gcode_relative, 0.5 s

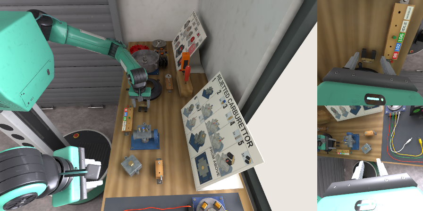R 515 -379 303, 24 35 -90, 29 -92 -28, 39. L 557 94 52, 0 -1 -100, -100 0 0, 67. Base. Camera 694 -529 764, -4 66 -75, 100 6 0

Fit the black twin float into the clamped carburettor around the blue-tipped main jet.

T1 G91 G1 X-0.2 Y-0.2 Z-0.4
T2 G91 G1 X4.3 Y3.9 Z-16.9 A0.1 B0.0 C0.5 S67.0
